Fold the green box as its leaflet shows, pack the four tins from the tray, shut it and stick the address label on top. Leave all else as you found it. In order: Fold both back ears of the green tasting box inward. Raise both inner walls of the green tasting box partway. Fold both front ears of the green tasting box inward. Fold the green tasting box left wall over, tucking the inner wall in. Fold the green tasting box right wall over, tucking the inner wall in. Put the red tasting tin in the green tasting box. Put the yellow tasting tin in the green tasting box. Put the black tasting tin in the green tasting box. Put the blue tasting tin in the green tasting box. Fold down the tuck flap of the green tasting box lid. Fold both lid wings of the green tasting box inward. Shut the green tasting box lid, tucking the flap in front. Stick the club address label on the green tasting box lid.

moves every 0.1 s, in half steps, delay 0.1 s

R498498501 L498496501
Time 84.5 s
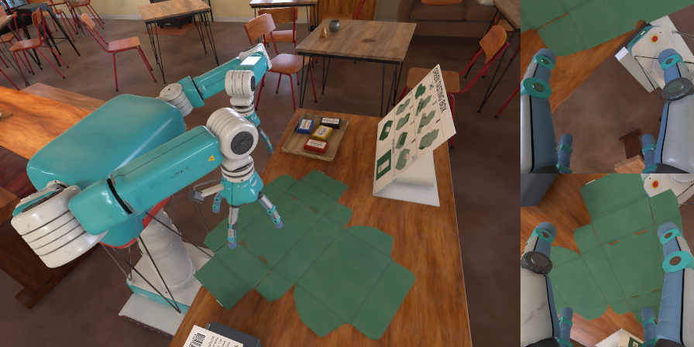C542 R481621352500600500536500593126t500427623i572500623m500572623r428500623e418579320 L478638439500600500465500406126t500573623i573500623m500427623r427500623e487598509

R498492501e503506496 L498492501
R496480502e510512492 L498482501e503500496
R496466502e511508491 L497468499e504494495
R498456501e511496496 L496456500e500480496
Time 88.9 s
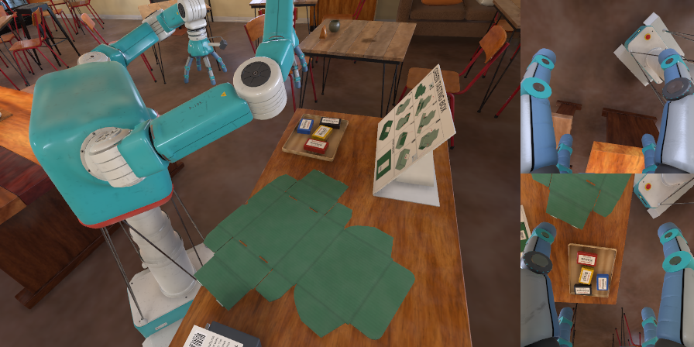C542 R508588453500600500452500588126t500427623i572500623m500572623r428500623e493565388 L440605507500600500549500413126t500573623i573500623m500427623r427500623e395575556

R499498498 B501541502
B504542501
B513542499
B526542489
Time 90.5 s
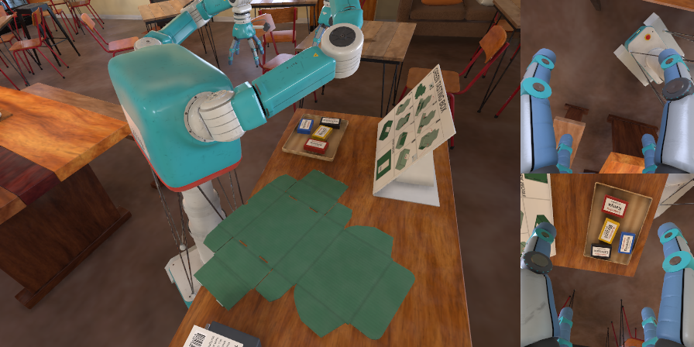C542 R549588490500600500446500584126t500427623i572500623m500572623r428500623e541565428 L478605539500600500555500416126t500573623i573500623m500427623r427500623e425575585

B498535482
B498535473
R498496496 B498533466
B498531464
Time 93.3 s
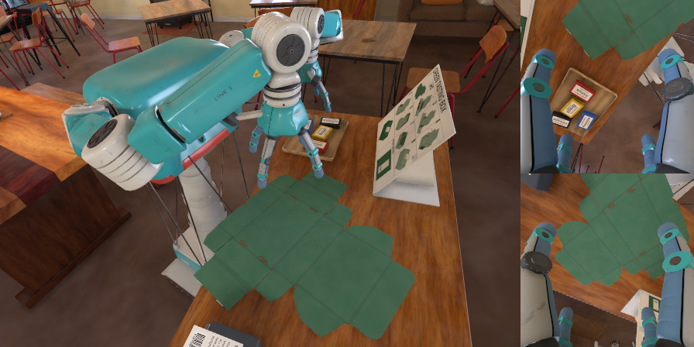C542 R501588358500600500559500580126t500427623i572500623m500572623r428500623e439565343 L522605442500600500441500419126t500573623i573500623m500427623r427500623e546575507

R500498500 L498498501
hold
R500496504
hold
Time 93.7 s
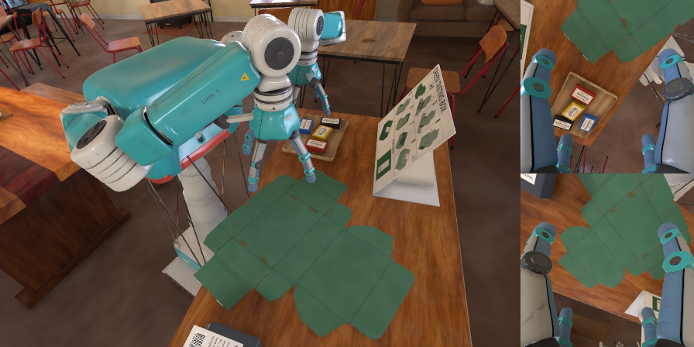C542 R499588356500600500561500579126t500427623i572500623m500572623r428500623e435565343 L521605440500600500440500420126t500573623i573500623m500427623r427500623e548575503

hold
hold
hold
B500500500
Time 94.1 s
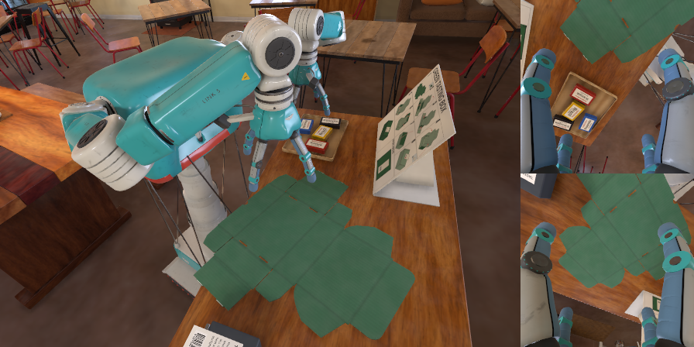C542 R499588356500600500561500579126t500427623i572500623m500572623r428500623e436565343 L521605440500600500440500420126t500573623i573500623m500427623r427500623e548575503

hold
L489498501499500503500
R501498502 L488502500499498507500
R507500501 L483508498499498514500e500500504
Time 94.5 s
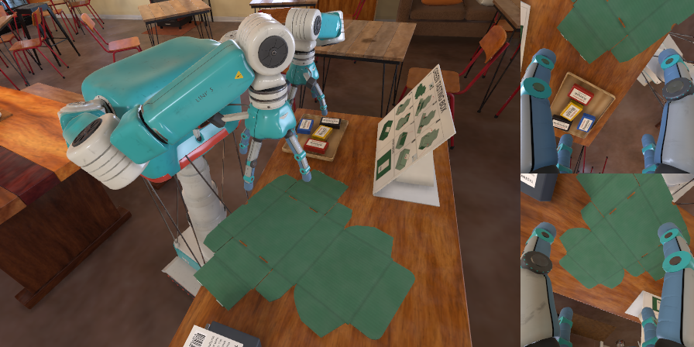C542 R498587356500600500562500579126t500427623i572500623m500572623r428500623e434565344 L519605440498600500439499420126t500573623i573500623m500427623r427500623e548575502

L467506498497498520500e500500504
R493494504 L456504495496496523500e501504502
R495498498 L450508489498494529500e501508497
L447508486497492536500e502510504
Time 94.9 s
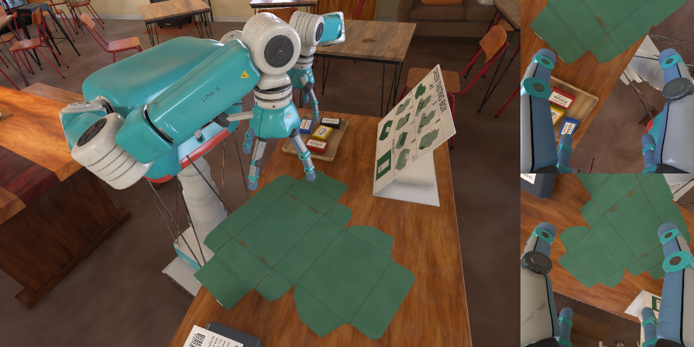C542 R499587356500600500561500579126t500427623i572500623m500572623r428500623e436565344 L512607439483598498443488419126t500573623i573500623m500427623r427500623e548576503

R498498501 L439502488498488542500e502508508
L432494489500484546500e503510510
L429488487500482550500e503512510
L430482481503476555500e502512508
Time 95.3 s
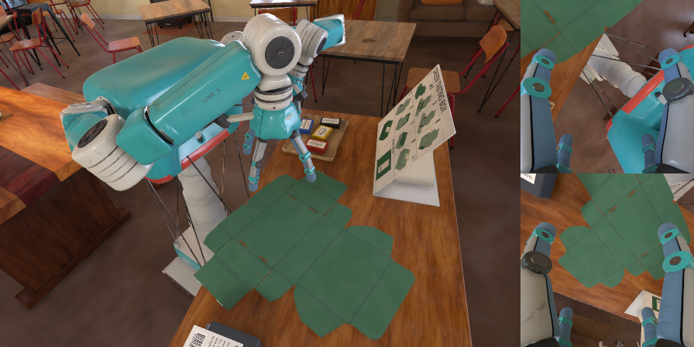C542 R499588356500600500561500579126t500427623i572500623m500572623r428500623e436565343 L498607435452588493458471414126t500573623i573500623m500427623r427500623e549577504

L434472475506470561500e502514508
L438462470508466564500e500514509
Re500500500 L447454463513460566500e503514510
L463452454519454567500e503516510
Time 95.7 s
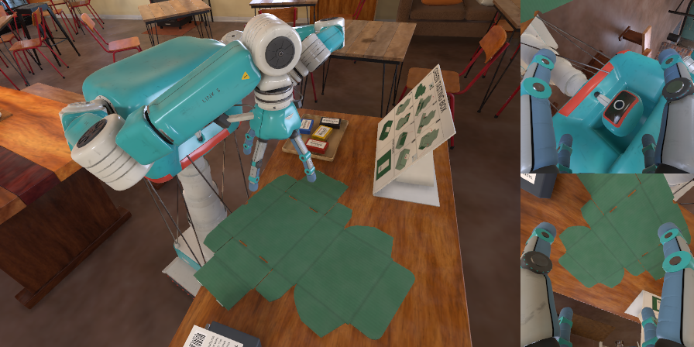C542 R499588356500600500561500579126t500427623i572500623m500572623r428500623e436565343 L483600429421558482496465407126t500573623i573500623m500427623r427500623e549580506

L483452445523450570500e503516510
L504456436527446570500e502514512
L525464429534440570500e501516511
L544480427539438570500e501520511
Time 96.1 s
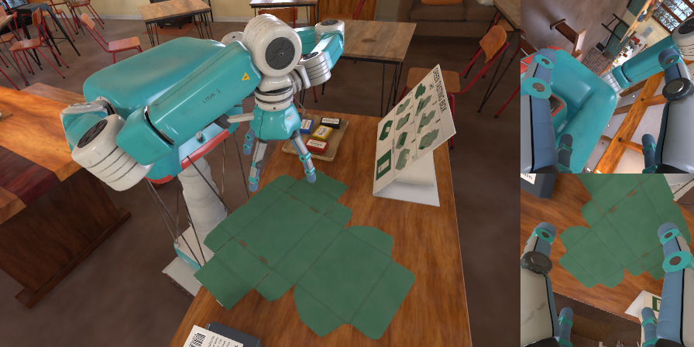C542 R499588356500600500561500579126t500427623i572500623m500572623r428500623e436565343 L482589415413519455545494411126t500573623i573500623m500427623r427500623e549583507

L565504427545434569500e502520515
L580526430550432566500e500516509
L583544440553434562500e500516509
L581558453553436560500e501514502
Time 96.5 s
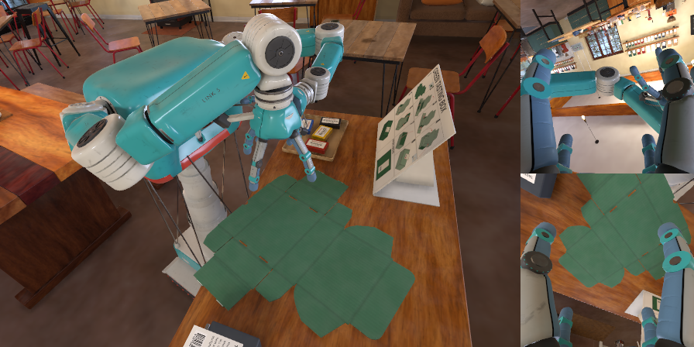C542 R499588356500600500561500579126t500427623i572500623m500572623r428500623e436565343 L498593398441502420570552450126t500573623i573500623m500427623r427500623e550586510

L572554465551440552500e500504500
L555556476553446546500e501502493
L539542488550450541500e500496488
L523542501553456537500e500492484
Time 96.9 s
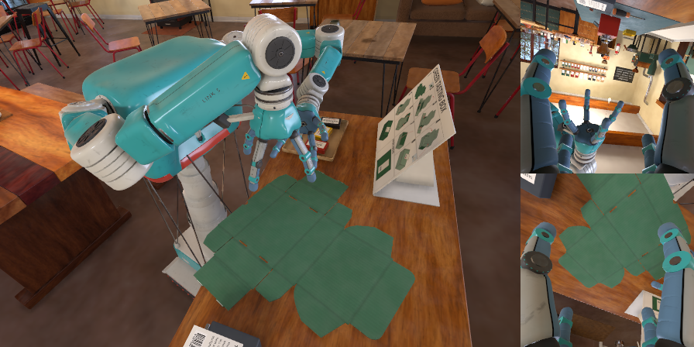C542 R499588356500600500561500579126t500427623i572500623m500572623r428500623e435565343 L513605391476521405552585506126t500573623i573500623m500427623r427500623e550588510

L510540515552462533500e499488482
L500546530555466529500e498490480
L491546542555470525500e498484485
L483544553556474522500e498488485
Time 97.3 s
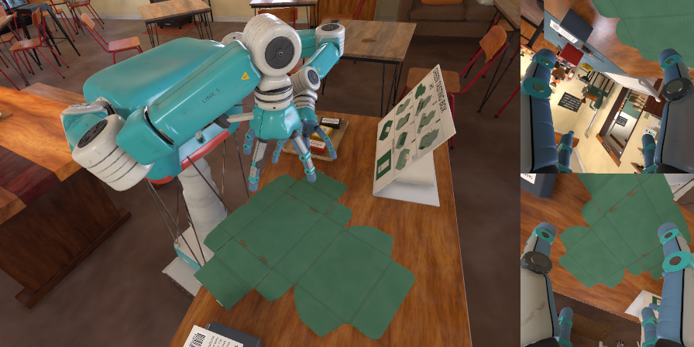C542 R499588356500600500561500579126t500427623i572500623m500572623r428500623e436565344 L516617395492554417522583552126t500573623i573500623m500427623r427500623e549586506

L479538562555478517500e497488481
L473540572556482515500e497492481
L472526573554486511500e498488485
L471520576552490508500e499490487
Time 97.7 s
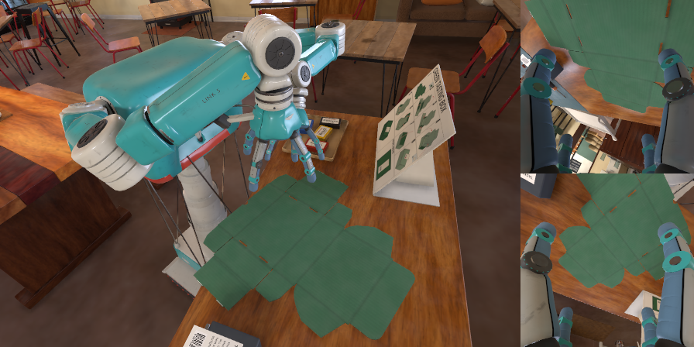C542 R499588356500600500561500579126t500427623i572500623m500572623r428500623e436565343 L511626410495583445502556583126t500573623i573500623m500427623r427500623e549583503

L474512576549494505500e500490488
L477506574543496504500e499494489
L479500569540498503500e500496491
Re500498500 L482496563537500500500e499494489
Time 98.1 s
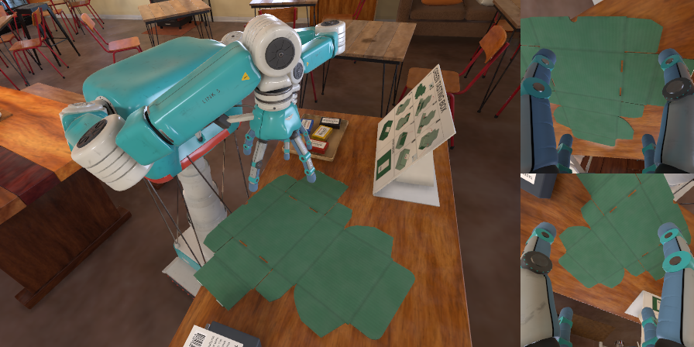C542 R499588356500600500561500579126t500427623i572500623m500572623r428500623e436565343 L505629427493597476496524597126t500573623i573500623m500427623r427500623e549581500

L485494556531500499500e497492490
L489492547527500499500e497496490
L492490539521502500500e499500494
L493492529515502498500
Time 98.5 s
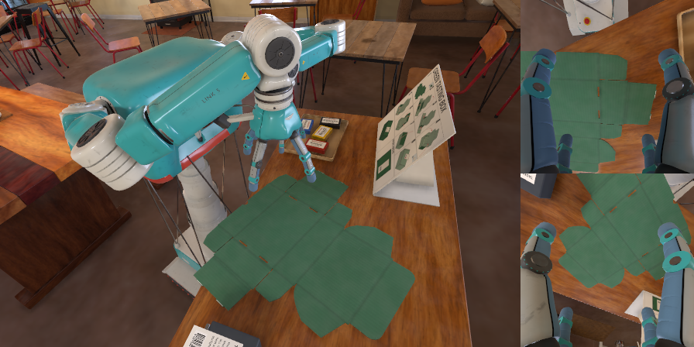C542 R499588356500600500561500579126t500427623i572500623m500572623r428500623e435565343 L503629439493600499497501600126t500573623i573500623m500427623r427500623e548580499

L495494521511502499500
L496496514506500499500
L498496505503500501500
hold
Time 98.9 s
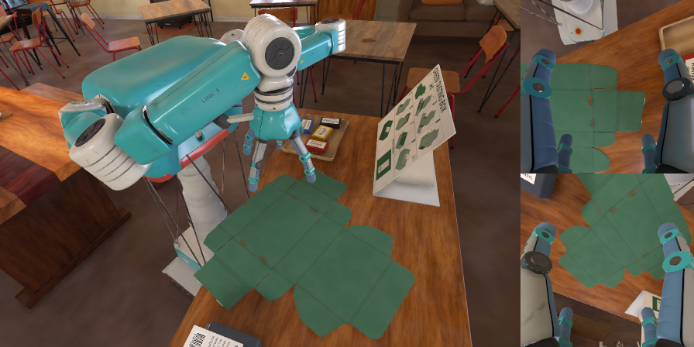C542 R499588356500600500561500579126t500427623i572500623m500572623r428500623e435564343 L502628443494600506497494600126t500573623i573500623m500427623r427500623e548579498

hold
hold
hold
L498496501
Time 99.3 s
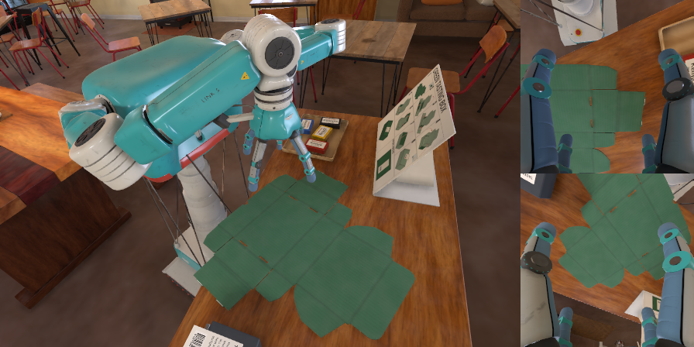C542 R499588356500600500561500579126t500427623i572500623m500572623r428500623e435564343 L502628443493600506498494600126t500573623i573500623m500427623r427500623e548579498

hold
hold
hold
hold
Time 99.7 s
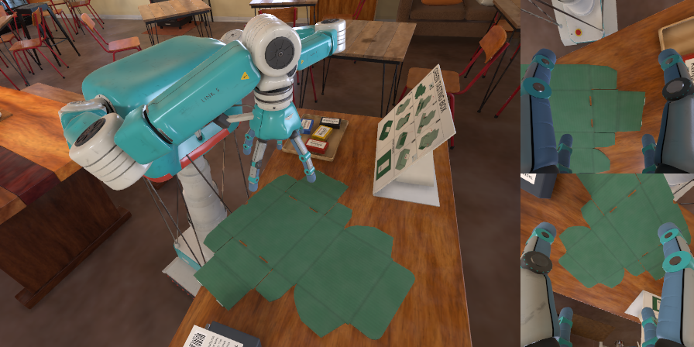C542 R499588356500600500561500579126t500427623i572500623m500572623r428500623e435564343 L502628443493600506498494600126t500573623i573500623m500427623r427500623e548579498

R496500502500502500500
R494506506499508498500
R490512510498512496500
R483518514498516496500
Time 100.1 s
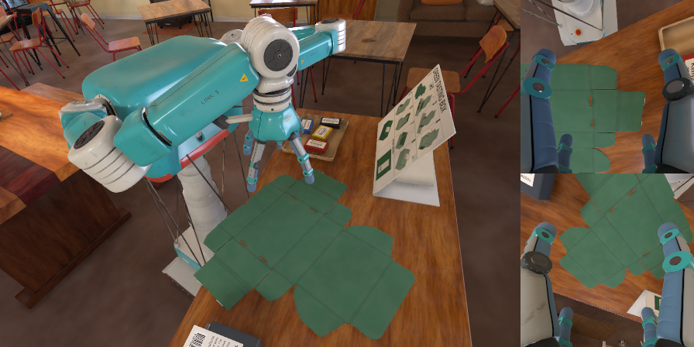C542 R499589357501600499564500577126t500427623i572500623m500572623r428500623e435565343 L502628443493600506498494600126t500573623i573500623m500427623r427500623e548579498

R478526519498522496500e478510480
R471534523498526496500e471510477
R464540527498528496500e471512477
R456546531501530497500e468520474
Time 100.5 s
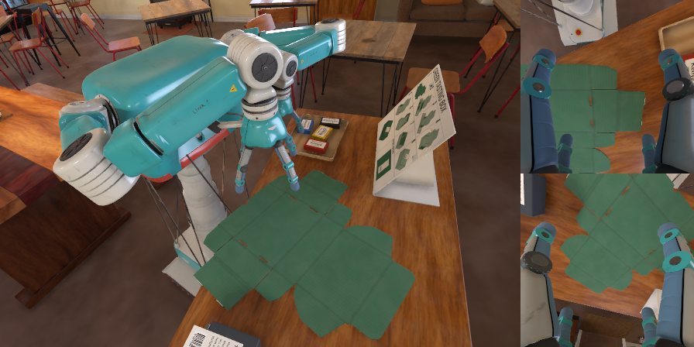C542 R493596361503600497576499565126t500427623i572500623m500572623r428500623e430567338 L502628443493600506498494600126t500573623i573500623m500427623r427500623e548579498

R447548536502532499500e466518475 L498496501
R439552538503534501500e464518476
R432556542505534502500e462520477
R424556544506534503500e458516478
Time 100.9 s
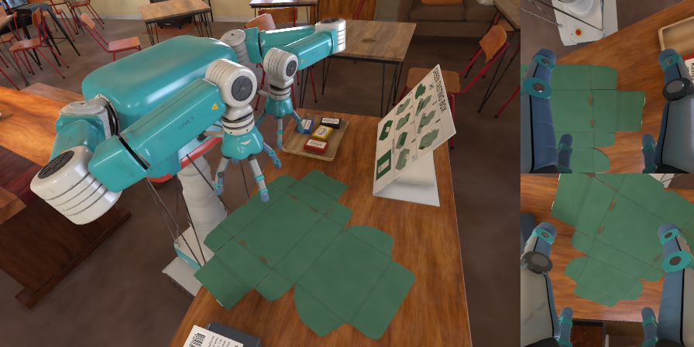C542 R481608369503600498590498544126t500427623i572500623m500572623r428500623e422571333 L502627443493600506498494600126t500573623i573500623m500427623r427500623e548579498

R419554543505532504500
R418548541506532506500
R418544538507530508500
R424538535505526509500 L498498501
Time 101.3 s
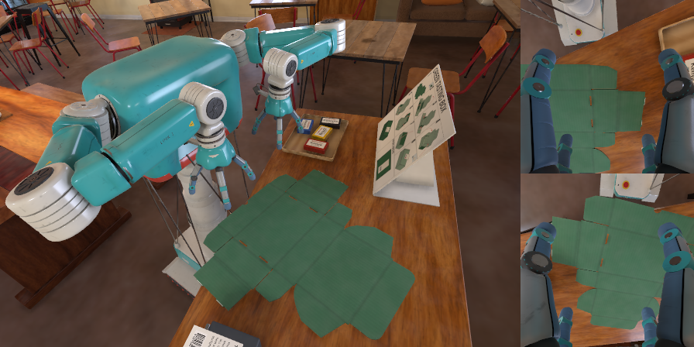C542 R464620378500600502598500521126t500427623i572500623m500572623r428500623e413575328 L502627443493600506498494600126t500573623i573500623m500427623r427500623e548579498

R432530531505522509500
R443524525504518507500e475502491
R455516518503512505500
R472508511502508504500
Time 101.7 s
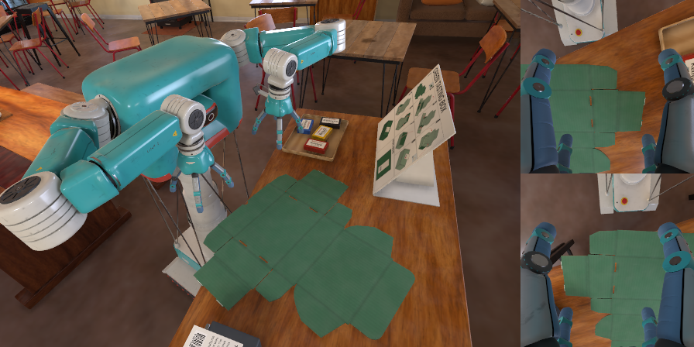C542 R450627384495600505600505505126t500427623i572500623m500572623r428500623e407577326 L502627443493600506498494600126t500573623i573500623m500427623r427500623e548579498

R487502505
hold
hold
hold
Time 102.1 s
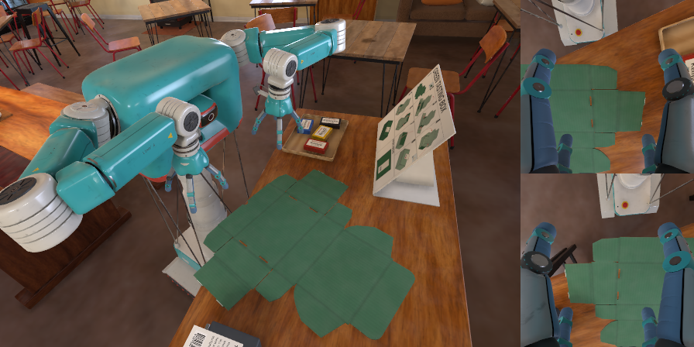C542 R447628385494600506600506503126t500427623i572500623m500572623r428500623e406577326 L502627443493600506498494600126t500573623i573500623m500427623r427500623e548579498

hold
hold
R499496503
hold
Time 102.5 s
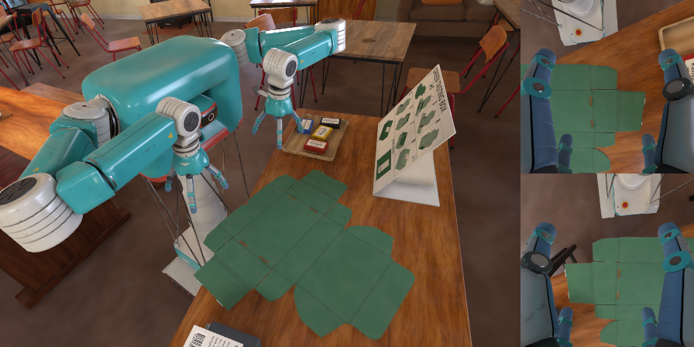C542 R447628385494600506600506503126t500427623i572500623m500572623r428500623e406577326 L502627443493600506498494600126t500573623i573500623m500427623r427500623e548579498

R498496501
hold
hold
Lt500499501i499500500m500501500r501500500
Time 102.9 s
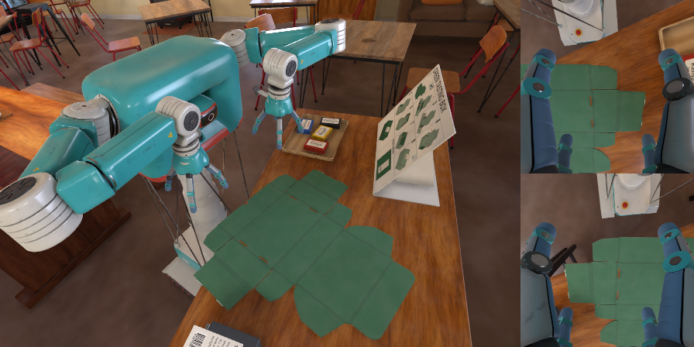C542 R447627385494600506600506503126t500427623i572500623m500572623r428500623e406577326 L502627443493600506498494600126t500573623i573500623m500427623r427500623e548579498

Lt500483506i493500503m500507503r507500503
Lt500455508i474500508m500526508r526500508
Lt500431500i454500508m500546508r546500508
Lt500421479i455500504m500545504r545500504
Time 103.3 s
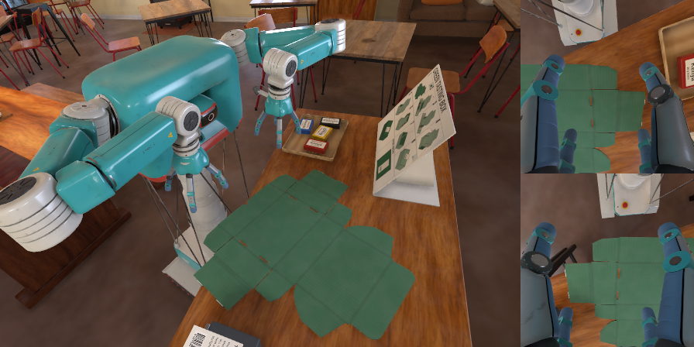C542 R447627385494600506600506503126t500427623i572500623m500572623r428500623e406577326 L502627443493600506498494600088t500542631i559500629m500441629r441500629e548579498

Lt500446478i471500501m500529501r529500501
Li486500499m500514499r514500499
Lt500493494
Lt500499499i495500497m500508496r505500497
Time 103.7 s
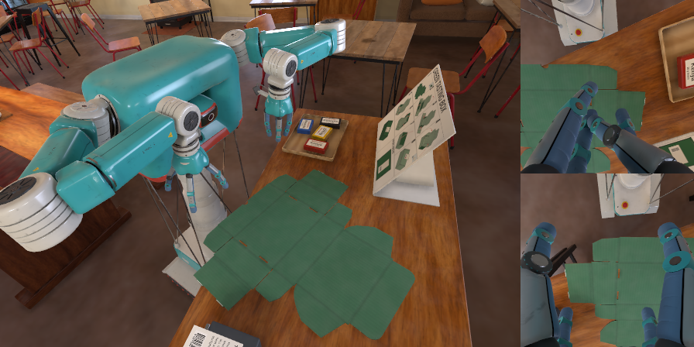C542 R447627385494600506600506503126t500427623i572500623m500572623r428500623e406577326 L502627443493600506498494600000t500480613i523500631m500474632r477500631e548579498

Lt500509506i493500486m500511486r507500486
Lt500516509i496500471m500509470r504500470
Lt500517508i501500465m500504464r499500465
Lt500517508i506500477m500502470r493500477
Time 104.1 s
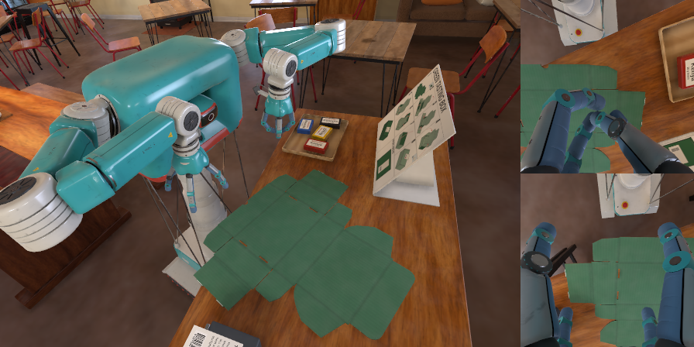C542 R447627385494600506600506503126t500427623i572500623m500572623r428500623e406577326 L502627443493600506498494600000t500487617i512500610m500478617r488500610e548579498

Lt500508503m500500485r494500490
Lt500503501i504500498m500496498r496500498
Li503500497m500498497r498500497
Rt500501501 Lm500499497
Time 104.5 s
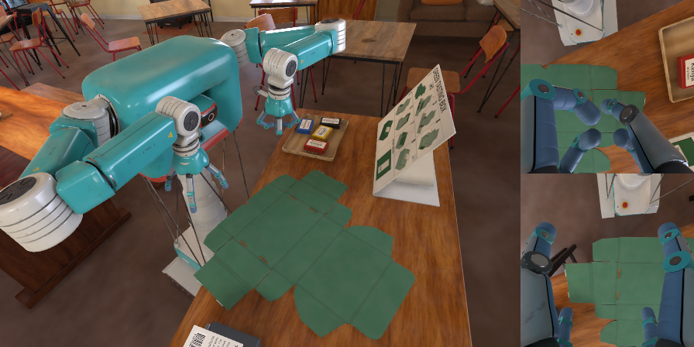C542 R447627385494600506600506503126t500427623i572500623m500572623r428500623e406577326 L502627443493600506498494600005t500500623i518500594m500481594r482500594e548579498

Rt500512505i493500503m500493503r507500503
Rt500541509i474500508m500474508r526500508
Rt500565502i455500508m500455508r545500508
Rt500578483i455500504m500455504r545500504
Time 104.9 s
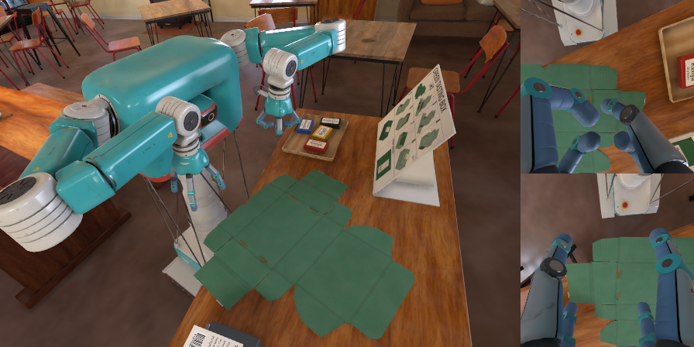C542 R447627385494600506600506503091t500454632i559500629m500559629r441500629e406577326 L502627443493600506498494600006t500500623i520500591m500481591r481500591e548579498

Rt500559477i470500501m500470501r530500501
Ri486500499m500486499r514500499
hold
Rt500502498i494500496m500488495r506500496
